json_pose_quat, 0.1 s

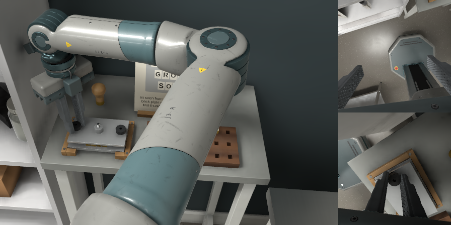R 544 -29 953, -4 -6 -100, 85 -52 0, 23. L 331 162 1233, 0 0 -100, 0 -100 0, 128. Camera 6 -332 1611, 69 9 -72, 19 -98 6
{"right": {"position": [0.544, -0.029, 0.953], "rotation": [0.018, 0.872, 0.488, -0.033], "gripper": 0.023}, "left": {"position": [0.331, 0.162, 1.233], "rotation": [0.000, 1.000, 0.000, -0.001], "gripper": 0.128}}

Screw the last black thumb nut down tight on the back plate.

{"right": {"position": [0.544, -0.030, 0.952], "rotation": [0.015, 0.916, 0.400, -0.035], "gripper": 0.000}, "left": {"rotation": [0.000, 1.000, 0.001, -0.001]}}
